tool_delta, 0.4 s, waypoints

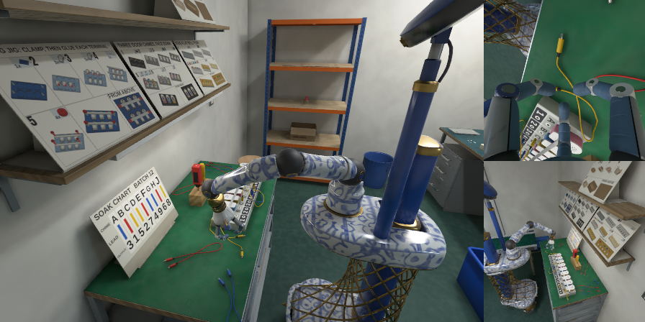R -47 765 860, 29 95 7, -93 27 26, 30, tips 0 -23 133, 20 12 133, -19 11 132. Base. Camera 837, 0 43 90, 100 0 0

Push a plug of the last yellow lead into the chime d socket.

R457508490522493449499t500500499i500500500m500500500 B500500500
